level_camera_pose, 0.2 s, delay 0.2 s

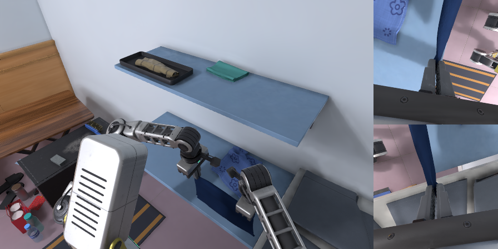R 187 660 380, 14 98 16, 64 -21 74, 6. L 20 659 525, 13 98 15, -65 20 -73, 4. Base. Camera 873, -2 63 78, 100 3 0
R547665345514598516564479574006 L505665381513598515435520427004 B500500500

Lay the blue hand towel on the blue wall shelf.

R547657345514598516564479574007 L505657381513598515435520427001
